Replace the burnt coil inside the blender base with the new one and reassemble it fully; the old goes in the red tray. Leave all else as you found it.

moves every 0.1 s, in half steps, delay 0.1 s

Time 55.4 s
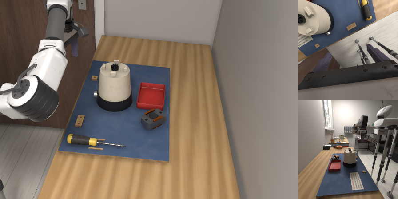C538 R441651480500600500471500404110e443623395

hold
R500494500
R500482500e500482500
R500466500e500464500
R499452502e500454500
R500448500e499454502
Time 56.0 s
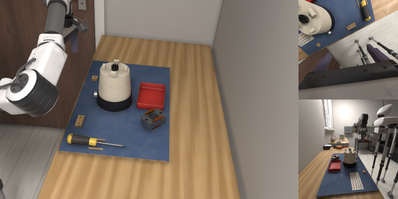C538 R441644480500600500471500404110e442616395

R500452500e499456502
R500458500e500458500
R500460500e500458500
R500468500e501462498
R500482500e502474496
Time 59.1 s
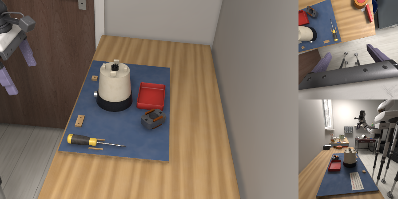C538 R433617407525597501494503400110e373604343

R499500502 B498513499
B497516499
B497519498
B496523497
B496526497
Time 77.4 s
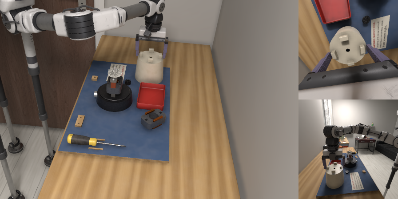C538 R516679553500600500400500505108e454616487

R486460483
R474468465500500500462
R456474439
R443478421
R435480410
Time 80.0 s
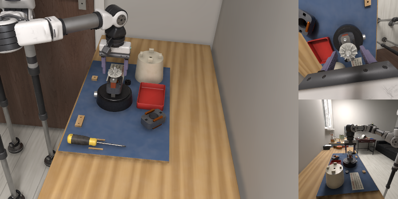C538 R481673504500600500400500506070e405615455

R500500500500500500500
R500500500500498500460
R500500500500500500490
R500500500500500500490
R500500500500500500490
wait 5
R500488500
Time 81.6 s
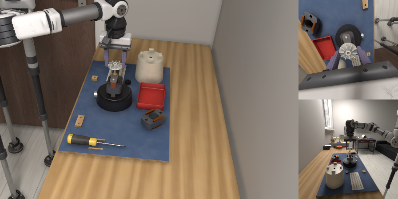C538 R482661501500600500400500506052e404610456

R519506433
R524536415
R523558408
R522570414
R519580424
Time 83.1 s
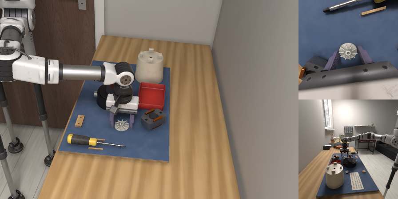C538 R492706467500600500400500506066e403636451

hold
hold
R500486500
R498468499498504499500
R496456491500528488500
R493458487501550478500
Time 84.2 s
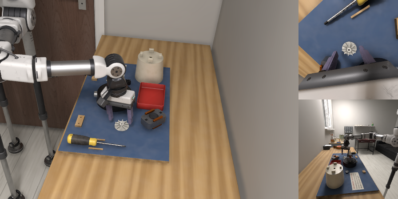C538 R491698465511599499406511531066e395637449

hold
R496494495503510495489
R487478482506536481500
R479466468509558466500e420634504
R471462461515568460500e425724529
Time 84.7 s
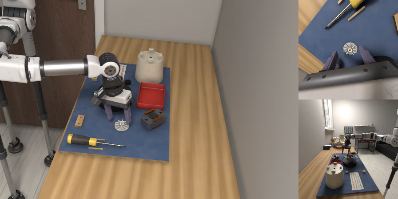C538 R489693461524597499417521551059e386646449

R469466456520570459500e429676539
R468464455525568459500e427596538
R465466460529564459500
R465470460534560459500
R465472460538556459500
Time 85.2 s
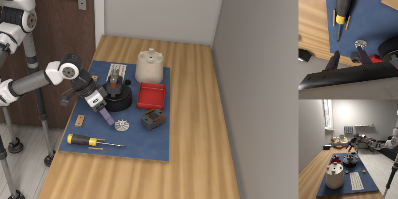C538 R480684450557582498472522593055e366678460

R464472462543554460500
R458476464538544459500
R456482464521522461500
R454488468505506462500
R452496476499500461500
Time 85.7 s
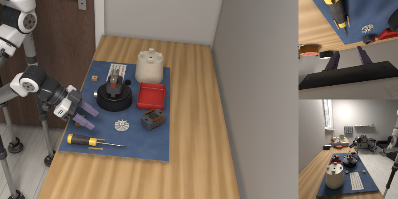C538 R468679440582557496505499600055e355698477

R450510487496498461500
R457526499496498461500e514590612
R469538510498500462500e547594626
R481546517498500462500e570586630
R489548519500500463500
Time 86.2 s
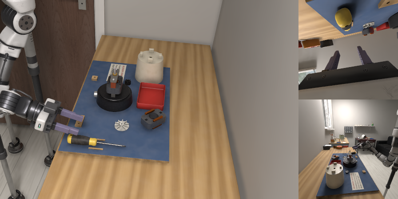C538 R458686440597524495505500600055e361721508

R496544516499498468500
R501534510497498476500
R501518503498500487500
R499506502
hold
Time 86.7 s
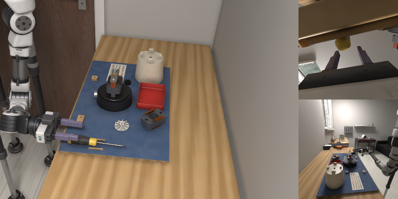C538 R457693442600505495505500600055e376728524

R500500500
R500506500
R496522498
R493538496500502500500
R495542497
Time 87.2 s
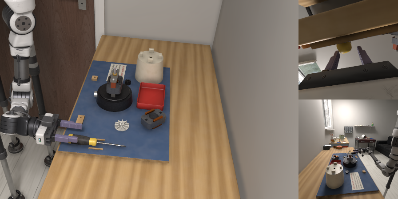C538 R456697441600505494506500600055e379729526

R500536500
hold
R500506500502500501500
R498500499502500501460
R500500500500500500460
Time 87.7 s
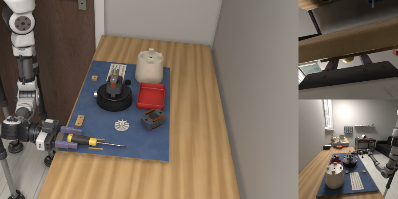C538 R456702441600506494506500600055e382729529

R500500500500500500460
R500500500500500500460
R500500500500500500463
hold
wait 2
R501476498501500503500
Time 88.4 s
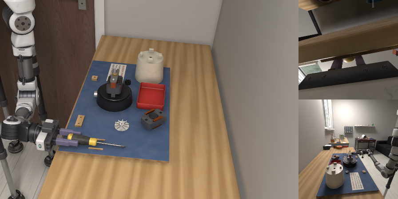C538 R456702441600505494506500600032e383729529

R505452498501500507500
R512438500500500516500
R521434503500500525500e409466412
R529428505501500532500
R533424507503500536500
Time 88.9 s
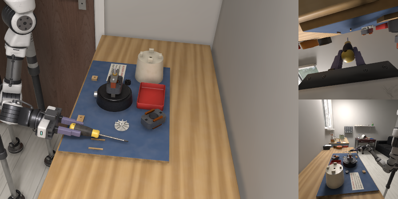C538 R460686442597524495506500600032e363722508

R535420510503502536500
R538420514503502536500
R538422518503500536500
R536422522503500536500
R533422527501502535500
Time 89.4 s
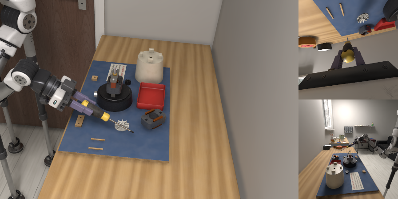C538 R471665446582556496506499600032e358692470

R533424532506506535500
R530426537531528535500
R530426541552554533500
R526428548560572533500
R522432555558580532500
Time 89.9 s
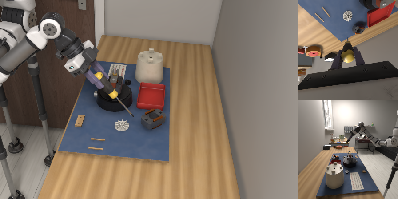C538 R478646457558581496541475588032e376656451

R519436561549582531500
R516442566544582533500
R511450572537584532500e548362508
R506456576533588532500e527344522
R500464584526592532500e536366531
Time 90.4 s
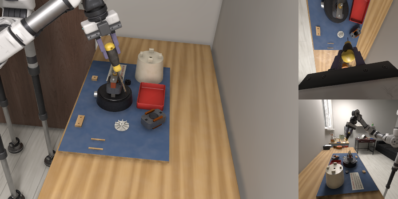C538 R482631476527596498594474521032e393621451

R498478590523594533500e552400535
R497498580517594532500e547424535
R496510566510592528500e537440532
R497512539505564516500e522466519
R500504516502528505500e508488507
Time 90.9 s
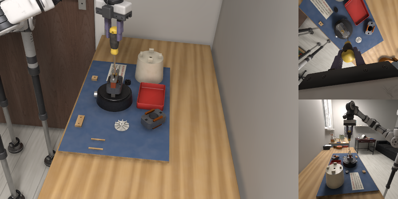C538 R481630495500600500584500445032e403602459

hold
R501500498
hold
hold
R500506500
R500514500
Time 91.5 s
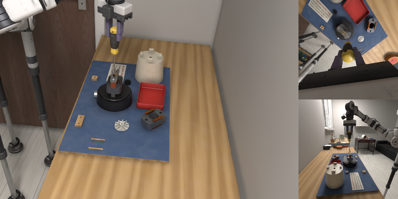C538 R481631495500600500582500443032e403602459

R500520500
R500520500500492500500
R500514500500456500500
R502512501500414500500e507516495
R504512502501394503500e509516496
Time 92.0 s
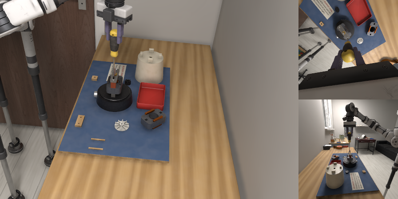C538 R481633495500600500596499471032e404605458

R504510502501390503500e503506499
R502510501502388501500e505514496
R500510500502388501500e499506497
R499508502500388500500e499504497
R499508502500388500500e498502499
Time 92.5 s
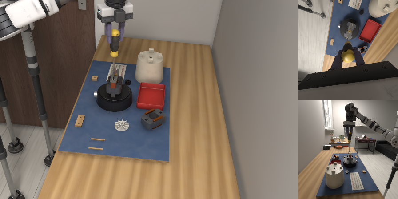C538 R481633496500600500575500566032e405606458

R500508500502388501500e497498501
R500508500502388501500e498504499
R497508501500390500500e499506497
R497508501500390500500e500508496
R498508499500388500500e496500498
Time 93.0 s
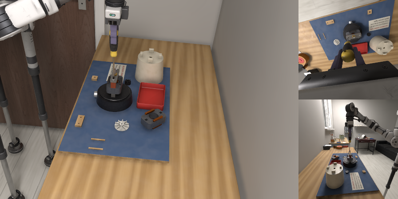C538 R481633496500600500484500599032e405606458

R498508499500388500500e496502498
R499508497500388500500e496500500
R499508497500388500500e499508497
R499508497500388500500e499508497
R499508497500388500500e496502498
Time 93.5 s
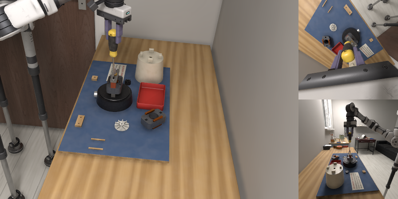C538 R480633496500600500407500537032e404606458

R500508496500390500500e496502498
R500508496500390500500e494500499
R500508496500388500500e496504498
R502510496500388500500e496502498
R502510496500388500500e502508496
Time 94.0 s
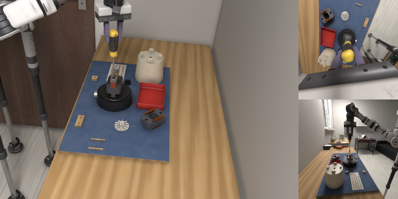C538 R480633495500600500419500441032e404605458

R502508496500396500500e499504497
R501510498500434500500e498502499
R501510498500474500500e500502500
Re498502499
hold
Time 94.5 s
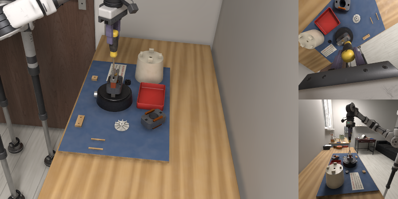C538 R480633495500600500457500410032e404605458

R503508499
R503498499500504500500
R502488501500514500500
R499486502500552500500
R497490501498592499500
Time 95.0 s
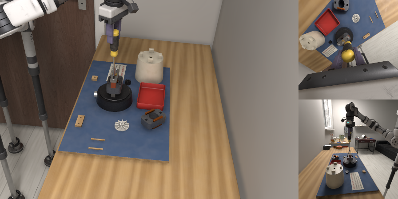C538 R480632495500600500443500418032e403603459

R499498502498612499500
R499500502500614500500e487474511
R501500503501614498500e495490504
R502500501501616498500e498494504
R502500501500616500500e502500501
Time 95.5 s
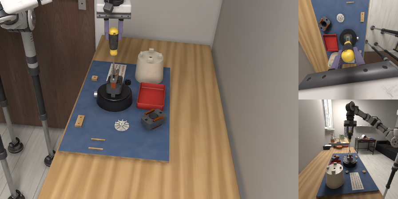C538 R480632496500600500400500509032e400596461

R502500501500614500500e504506497
R502500501498614499500e504502500
R502500501498616499500e504502500
R502498501500616500500e504498502
R502498501500614500500e501494503
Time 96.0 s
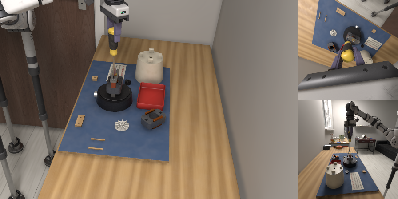C538 R481631496500600500459500591032e400597461

R503500499500614500500e504500500
R503500499500616500500e506508497
R503500499500616500500e501496503
R501500498500614500500e499496502
R501500498498614499500e500500500
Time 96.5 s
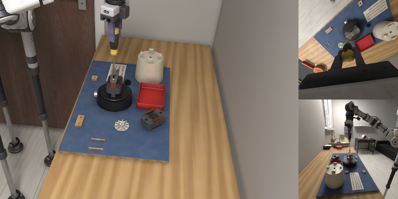C538 R481631496500600500560500580032e401596461

R501500498500616500500e500500500
R499500497500616500500e503504499
R499498497500614500500e498500499
R499500497500614500500e497496501
R499500497500608500500
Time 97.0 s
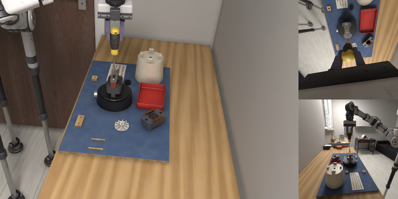C538 R481631495500600500599500487032e400596461

R498508499500568500500e490486506
R498516499500518500500
R500514500500456500500
R502506501500410500500
R504504502500388500500
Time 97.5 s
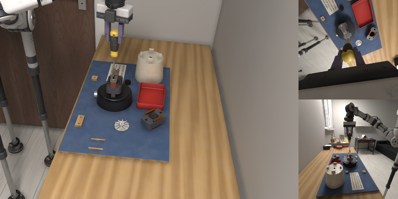C538 R481633495500600500600500500032e401598460

R501504503500382500500e521538486
R501504503500382500500
R501504503500382500500e510520494
R499504502502380501500e506512497
R499504502502382501500e501506498
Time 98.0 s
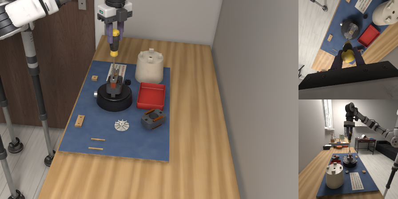C538 R481633496500600500556500583032e405605458

R499504502500382500500e498502499
R497504501500382500500e498504499
R498504499500382500500e496502498
R498504499502380501500e501506498
R498504499500380500500e498500499
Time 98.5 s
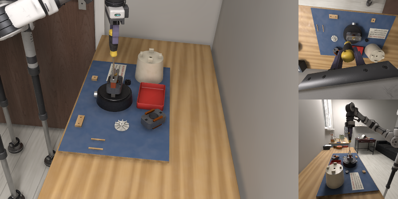C538 R481633496500600500454500589032e405606458

R498504499500382500500e493494501
R499504497500382500500e496502498
R499504497500382500500e496502498
R499504497500382500500e499506497
R499504497500382500500e496502498
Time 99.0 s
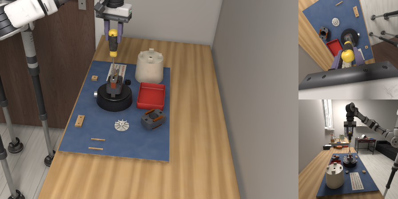C538 R480633496500600500400500491032e404606458

R500504496500380500500e498502499
R500504496500380500500e498502499
R502504496500382500500e496498500
R502504496500390500500e504508497
R501504498500430500500
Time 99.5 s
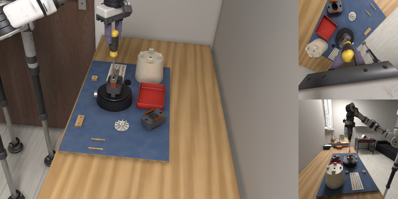C538 R480633495500600500449500414032e404606457

R501504498500472500500
hold
hold
R502496501500504500500
R502488501500514500500
